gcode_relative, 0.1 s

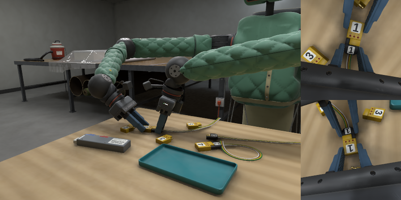R 806 -210 16, -29 69 -66, 92 39 0, 31. L 782 -155 15, 12 -29 -95, -92 -39 0, 31. Camera 1352 275 288, -75 -62 -24, -63 77 -2

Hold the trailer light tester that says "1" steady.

T1 G91 G1 X-0.3 Y0.0 Z0.3 A0.0 B0.0 C0.0 S21.0
T2 G91 G1 X0.9 Y0.3 Z0.1 A0.3 B0.2 C-3.3 S1.2
